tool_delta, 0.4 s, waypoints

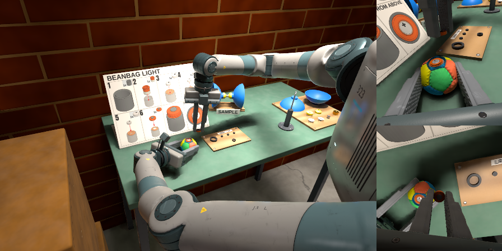R 52 530 794, -5 100 -7, 100 6 8, 20. L 17 596 766, 56 31 77, 81 0 -59, 56. Base. Camera 616, 1 55 84, 100 -2 0

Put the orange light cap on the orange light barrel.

R487462503494505466491 L500500500500500500498 B500500500
